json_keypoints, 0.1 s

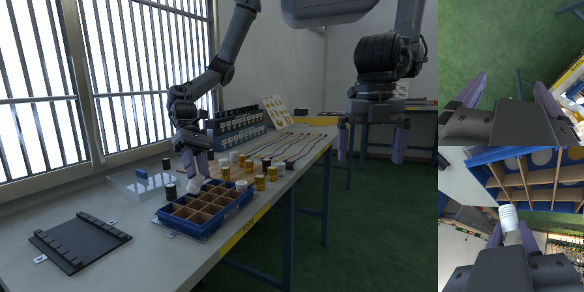R 474 -358 118, 61 39 -69, -77 51 -39, 34. L 463 33 170, 0 0 -100, 0 -100 0, 94. Base. Camera 1025 -135 332, -93 -27 -24, -27 96 -6
{"right": {"points": [400.9, -404.8, 201.2, 494.6, -371.7, 128.6, 452.6, -344.1, 107.6]}, "left": {"points": [462.8, 33.2, 290.4, 462.9, -23.7, 170.4, 462.9, 90.3, 170.5]}, "base": [0.0, 0.0, 0.000]}

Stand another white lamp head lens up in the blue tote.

{"right": {"points": [435.8, -404.3, 197.2, 525.3, -363.9, 124.6, 493.3, -334.1, 115.5]}, "left": {"points": [463.0, 33.2, 290.5, 463.0, -23.8, 170.5, 463.0, 90.2, 170.5]}, "base": [0.0, -0.1, 0.000]}
